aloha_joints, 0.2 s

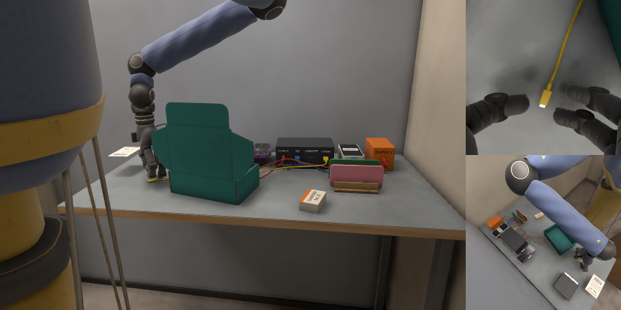R joints 76 55 -110 120 -66 -22 -41, 540 -311 27, 0 0 -100, -98 -21 0, 36, tips 0 -28 158, 15 37 166, -15 23 160. Torso joints 846. Base. Camera -478 -249 400, 90 -31 -31, -34 -94 -5
[1.329, 0.966, -1.911, 2.088, -1.160, -0.382, -0.719, 0.24, 0.000, -0.028, 0.158, 0.015, 0.037, 0.166, -0.015, 0.023, 0.160, 0.846, 0.000, 0.000, 0.000]

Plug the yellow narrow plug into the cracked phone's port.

[1.329, 0.966, -1.911, 2.088, -1.160, -0.382, -0.719, 0.20, 0.000, -0.027, 0.159, 0.015, 0.027, 0.160, -0.015, 0.024, 0.160, 0.846, 0.000, 0.000, 0.000]
